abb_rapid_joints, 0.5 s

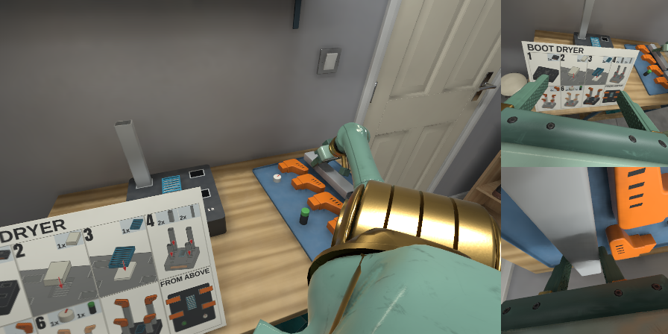R joints 1 47 63 62 66 -84 -4, 268 -824 57, 45 -35 -82, 60 80 -1, 43. L joints 87 45 -55 139 97 -82 -116, 397 37 365, 45 -69 -57, -83 -56 3, 110. Torso joints 328. Base. Head -58 36. Camera 116 -75 560, 42 -69 -59, -85 -52 0
T_ROB_R: MoveAbsJ [0.8,47.1,62.5,62.1,66.1,-83.8,-3.5], vmax, fine, tool0;
T_ROB_R: g_MoveTo 43.5;
T_ROB_L: MoveAbsJ [87.3,44.6,-55.0,139.3,97.0,-81.8,-116.2], vmax, fine, tool0;
T_ROB_L: g_MoveTo 110.0;
Set_torso [328.0];
Set_base [0.0,0.0,0.0];
Set_head [-58.3,36.1];

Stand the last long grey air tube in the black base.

T_ROB_R: MoveAbsJ [-2.2,45.0,54.7,85.1,67.3,-91.0,-9.7], vmax, fine, tool0;
T_ROB_R: g_MoveTo 33.4;
T_ROB_L: MoveAbsJ [87.1,44.6,-55.0,139.3,96.8,-81.7,-116.3], vmax, fine, tool0;
Set_base [0.0,0.1,0.0];
